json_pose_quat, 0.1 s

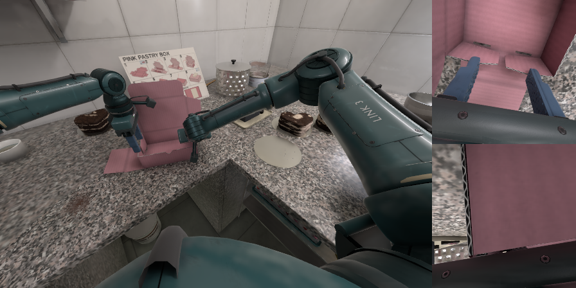R 586 -53 27, 70 0 -72, -1 100 0, 6. L 555 147 73, 0 0 -100, -100 -1 0, 61. Base. Head -15 42. Camera 108 -22 413, 72 -19 -67, -26 -97 0
{"right": {"position": [0.586, -0.053, 0.027], "rotation": [0.377, -0.004, 0.926, 0.000], "gripper": 0.006}, "left": {"position": [0.555, 0.147, 0.073], "rotation": [0.002, 0.710, -0.705, 0.001], "gripper": 0.061}, "base": [0.000, 0.000, 0.000], "head": [-0.264, 0.734]}

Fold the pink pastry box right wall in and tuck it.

{"right": {"position": [0.587, -0.054, 0.019], "rotation": [0.382, -0.003, 0.924, -0.001], "gripper": 0.007}, "left": {"position": [0.555, 0.161, 0.088], "rotation": [0.002, 0.655, -0.755, 0.011], "gripper": 0.050}, "head": [-0.266, 0.733]}
